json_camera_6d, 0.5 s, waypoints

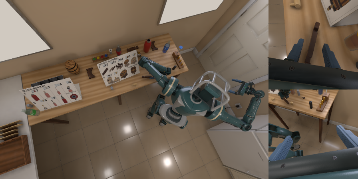R 889 -42 1182, -67 -38 64, 60 -78 17, 110. L 186 -154 1443, -79 18 59, -3 -97 25, 48. Base. Camera 1380, 7 -29 -95
{"right": {"position": [0.889, -0.042, 1.182], "rotation": [-0.437, -0.496, -0.751, 0.600, -0.782, 0.167], "gripper": 0.110}, "left": {"position": [0.186, -0.154, 1.443], "rotation": [-0.612, -0.183, -0.769, -0.027, -0.967, 0.252], "gripper": 0.048}, "base": [0.000, 0.000, 0.000]}

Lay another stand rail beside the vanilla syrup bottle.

{"right": {"position": [0.888, -0.042, 1.182], "rotation": [-0.437, -0.495, -0.751, 0.600, -0.782, 0.167], "gripper": 0.110}, "left": {"position": [0.183, -0.161, 1.411], "rotation": [-0.533, 0.459, -0.710, -0.592, -0.803, -0.074], "gripper": 0.052}, "base": [0.000, 0.000, 0.000]}
